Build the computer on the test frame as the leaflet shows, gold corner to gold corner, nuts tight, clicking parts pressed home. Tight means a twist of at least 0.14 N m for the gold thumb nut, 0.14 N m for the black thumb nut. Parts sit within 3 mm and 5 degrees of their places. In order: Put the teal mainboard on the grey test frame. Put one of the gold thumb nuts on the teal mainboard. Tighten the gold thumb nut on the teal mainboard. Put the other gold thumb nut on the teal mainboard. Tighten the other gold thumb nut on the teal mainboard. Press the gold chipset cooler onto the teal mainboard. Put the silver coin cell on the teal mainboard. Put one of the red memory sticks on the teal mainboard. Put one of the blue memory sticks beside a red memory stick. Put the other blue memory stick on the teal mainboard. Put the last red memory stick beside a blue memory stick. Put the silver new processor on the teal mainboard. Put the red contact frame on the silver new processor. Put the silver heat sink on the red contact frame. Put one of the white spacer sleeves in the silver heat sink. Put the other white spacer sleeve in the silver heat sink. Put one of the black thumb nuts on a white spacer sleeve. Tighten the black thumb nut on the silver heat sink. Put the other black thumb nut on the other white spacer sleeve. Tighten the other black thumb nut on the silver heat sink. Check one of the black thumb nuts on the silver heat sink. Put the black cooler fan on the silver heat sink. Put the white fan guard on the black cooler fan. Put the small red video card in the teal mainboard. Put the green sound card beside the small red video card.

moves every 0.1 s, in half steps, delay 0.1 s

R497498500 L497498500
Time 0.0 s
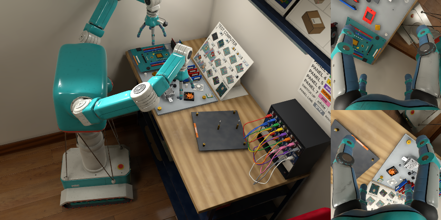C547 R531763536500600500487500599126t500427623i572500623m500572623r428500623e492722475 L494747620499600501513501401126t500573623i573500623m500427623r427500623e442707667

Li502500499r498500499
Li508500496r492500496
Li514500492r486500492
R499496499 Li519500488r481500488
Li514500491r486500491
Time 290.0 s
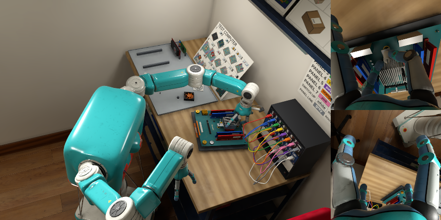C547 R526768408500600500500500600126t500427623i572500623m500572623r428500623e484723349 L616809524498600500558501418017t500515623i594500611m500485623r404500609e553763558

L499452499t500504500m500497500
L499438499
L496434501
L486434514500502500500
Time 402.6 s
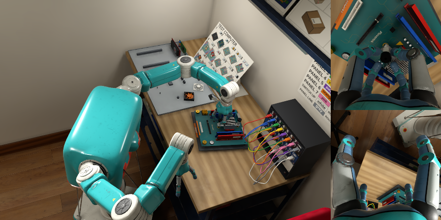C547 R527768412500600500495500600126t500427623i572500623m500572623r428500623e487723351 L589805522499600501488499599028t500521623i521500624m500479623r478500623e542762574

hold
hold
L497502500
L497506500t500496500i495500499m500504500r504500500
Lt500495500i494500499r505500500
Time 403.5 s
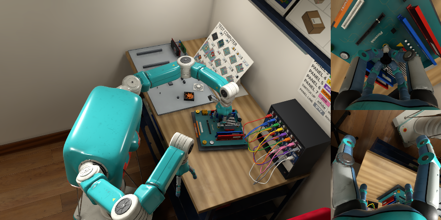C547 R527768412500600500495500600126t500427623i572500623m500572623r428500623e487723351 L589806522499600501487499599018t500515624i515500623m500484623r484500624e542762574

Lt500490495i487500493m500514493r515500492
Lt500481488i475500483m500526483r527500482
L497498500500506500500t500476484i469500476m500532476r533500475
L497496500499544499500
L497496500499584499500t500478485i470500478
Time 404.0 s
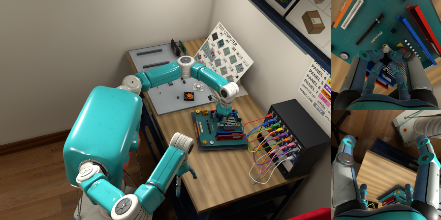C547 R527768412500600500495500600126t500427623i572500623m500572623r428500623e487723351 L589806522499600501489499599014t500513623i513500622m500486622r486500623e542762574

L497496500500602500500
L497496500500604500500
L497496500500604500500
L497496500500598500500
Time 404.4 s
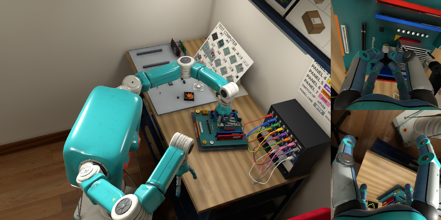C547 R527768412500600500495500600126t500427623i572500623m500572623r428500623e487723351 L589806522500600501556499583014t500513623i513500622m500486622r486500623e541763574

L497496500500560500500
L497496500500522500500
hold
hold
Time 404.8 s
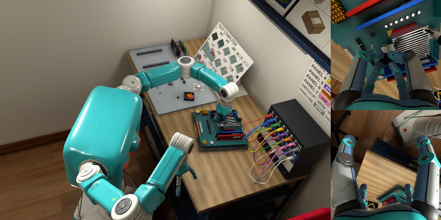C547 R527768412500600500495500600126t500427623i572500623m500572623r428500623e487723351 L590806522500600501588500548014t500513623i513500622m500486622r486500623e542763574

L497496500500544500500
L497496500499588501500
L497496500499602501500
L497496500500604500500e499496501
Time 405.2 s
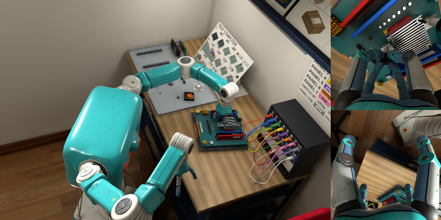C547 R527768412500600500495500600126t500427623i572500623m500572623r428500623e487723351 L590806522500600501599500517014t500513623i513500622m500486622r486500623e542763574

L497496500500604500500
L497496500500598500500
L497496500500562500500
hold
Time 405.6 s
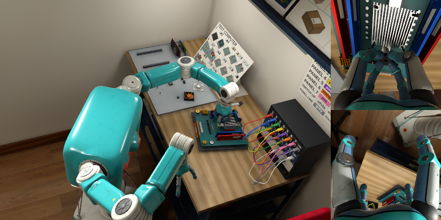C547 R527768412500600500495500600126t500427623i572500623m500572623r428500623e487723351 L590806522499600501582501443014t500513623i513500622m500486622r486500623e542763574

hold
hold
hold
L496496501500546500500
L496496501499590501500
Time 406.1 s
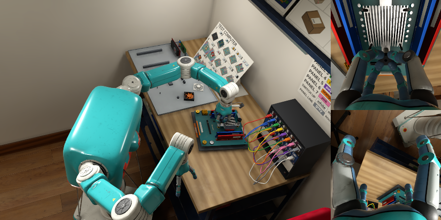C547 R527768412500600500495500600126t500427623i572500623m500572623r428500623e487723351 L590806521500600501577501436014t500513623i513500622m500486622r486500623e542763574

L496496501499604501500
L496496501500606500500
L496496501500606500500
L496496501500598503500
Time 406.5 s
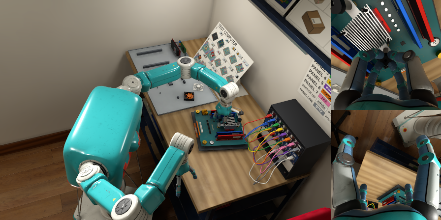C547 R527768412500600500495500600126t500427623i572500623m500572623r428500623e487723351 L590806521500600501514501401014t500513623i514500622m500486622r486500623e542764574

L496496501501562501500
L497494500500522500500
hold
hold
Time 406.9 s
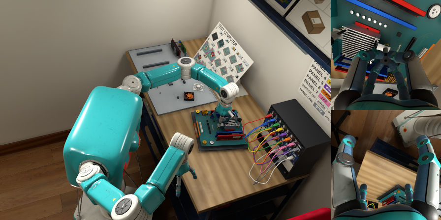C547 R527768412500600500495500600126t500427623i572500623m500572623r428500623e487723351 L589806521499600501468501405014t500513622i514500622m500486622r486500623e542764574

L496496501500544500500
L496496501500590500500
L499494501500604500500
L499496501499606501500
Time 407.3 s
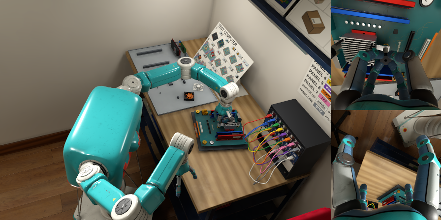C547 R527768412500600500495500600126t500427623i572500623m500572623r428500623e487723351 L589806521499600501439500421014t500513623i513500622m500486622r486500623e542764574

L499496501499606501500
L499496501500598500500
L497496500500560500500
L499496501500522500500
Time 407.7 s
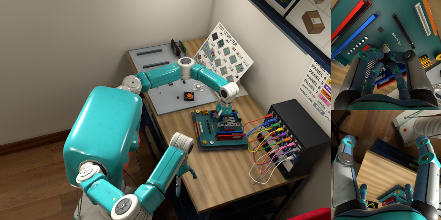C547 R527768412500600500495500600126t500427623i572500623m500572623r428500623e487723351 L589806521499600501401499486014t500513623i514500622m500486622r486500623e542764574

hold
hold
L497496500500530500500
L497494500500562500500
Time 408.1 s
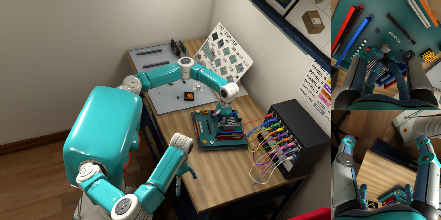C547 R527768412500600500495500600126t500427623i572500623m500572623r428500623e487723351 L589806521499600501400499495014t500513623i514500622m500486622r486500623e542764574

L499496501500572500500
L499496501500572500500
L497494500500572500500
L497496500500568500500
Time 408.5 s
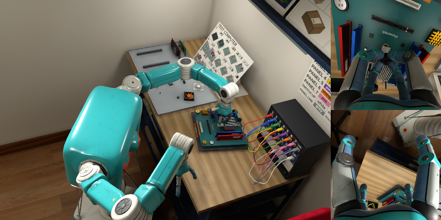C547 R526768412500600500495500600126t500427623i572500623m500572623r428500623e487723351 L589806522499600501410499543014t500513623i514500622m500486622r486500623e542765574

L497496500500544500500
L497496500500518500500i470500477m501531477r531500477
hold
hold
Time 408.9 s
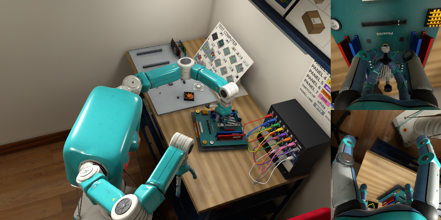C547 R527768412500600500495500600126t500427623i572500623m500572623r428500623e487723351 L589806522500600501427499569014t500513623i514500622m500485622r486500623e542765574

hold
hold
L497494500
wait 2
Lt500488493i483500490m501518490r517500490
Lt500501500i499500500m500501500r501500500
Lt500501500i501500500m500499500r499500500
Lt500502500i502500500m500498500r498500500
L499496499t500503499i503500499m500497499r497500499
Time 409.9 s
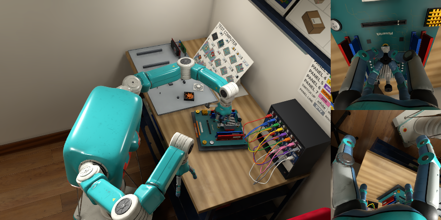C547 R527768412500600500495500600126t500427623i572500623m500572623r428500623e487723351 L589806522500600501428499569018t500515623i516500623m500483624r484500624e542765574

Lt500503500r497500499
Li502500500r497500499
Lt500501500m500498500
Lr497500500
